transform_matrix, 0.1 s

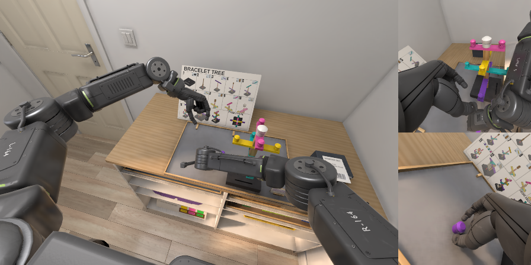R 519 119 30, 0 0 -100, 96 28 0, 18, tips 12 18 105, 13 60 106, 5 37 63, -8 34 56, -18 33 50. L 523 120 297, -38 -32 -87, -64 77 0, 18, tips 13 -18 105, 13 -61 105, 5 -37 62, -8 -34 55, -18 -33 50. Base. Camera 131 22 673, 65 17 -74, 26 -97 0
right matrix: -0.278 0.961 -0.002 0.519 0.961 0.278 -0.003 0.119 -0.002 -0.003 -1.000 0.030; gripper: 0.018; thumb: 0.012 0.018 0.105; index: 0.013 0.060 0.106; middle: 0.005 0.037 0.063; ring: -0.008 0.034 0.056; little: -0.018 0.033 0.050
left matrix: -0.664 -0.643 -0.382 0.523 -0.556 0.766 -0.322 0.120 0.500 -0.001 -0.866 0.297; gripper: 0.018; thumb: 0.013 -0.018 0.105; index: 0.013 -0.061 0.105; middle: 0.005 -0.037 0.062; ring: -0.008 -0.034 0.055; little: -0.018 -0.033 0.050
base: 0.000 0.000 0.000

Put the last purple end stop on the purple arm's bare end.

right matrix: -0.278 0.961 0.001 0.520 0.961 0.278 -0.002 0.119 -0.002 0.001 -1.000 0.030; thumb: 0.012 0.018 0.104; index: 0.012 0.060 0.106; little: -0.018 0.032 0.050
left matrix: -0.664 -0.643 -0.383 0.523 -0.556 0.766 -0.322 0.120 0.500 -0.001 -0.866 0.297; gripper: 0.019
